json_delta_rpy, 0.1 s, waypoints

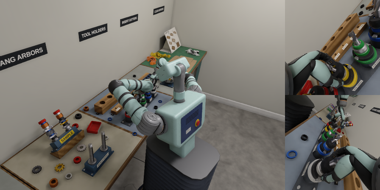R 554 -363 131, 0 1 -100, 10 99 1, 54, tips 12 6 105, 20 73 106, 5 72 106. L 472 -72 132, -1 -1 -100, -99 -17 1, 54, tips 13 -6 105, 19 -73 105, 5 -73 105. Base. Camera -392 842 1002, 55 -63 -55, -72 -69 6

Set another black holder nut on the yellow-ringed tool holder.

{"right": {"rotation": {"roll": -0.5, "pitch": 0.0, "yaw": 24.4}, "grip": 0.68, "thumb": {"thumb_x": 0.2, "thumb_y": 0.2, "thumb_z": 0.0}, "index": {"index_x": 0.9, "index_y": 0.4, "index_z": 0.0}, "middle": {"middle_x": 0.0, "middle_y": -0.2, "middle_z": 0.0}}, "left": {"position": {"x": -0.3, "y": -0.7, "z": 1.3}, "rotation": {"roll": 0.6, "pitch": -0.5, "yaw": 27.0}, "thumb": {"thumb_x": -0.2, "thumb_y": -0.1, "thumb_z": 0.0}, "index": {"index_x": 0.6, "index_y": -0.8, "index_z": 0.0}, "middle": {"middle_x": 0.0, "middle_y": 0.1, "middle_z": 0.0}}, "base": {"forward": 0.4, "left": -0.8, "turn_left": 0.0}}
